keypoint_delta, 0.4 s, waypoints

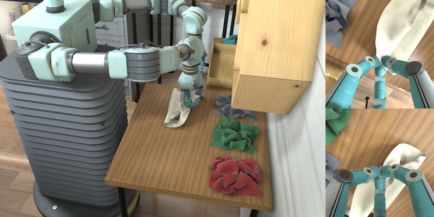R 111 757 996, 6 100 -2, -96 6 28, 1, tips 0 -8 144, 8 4 143, -7 5 143. L 132 730 1156, 1 98 -21, -66 -15 -73, 0, tips 0 12 148, 5 -2 149, -5 -2 149. Base. Camera 846, 0 62 79, 100 0 0

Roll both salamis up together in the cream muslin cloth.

R462474498520497496511501497t500515491i482490487m519489486 L477491503491500486535503535t500476486i468516474m532517474 B500500500
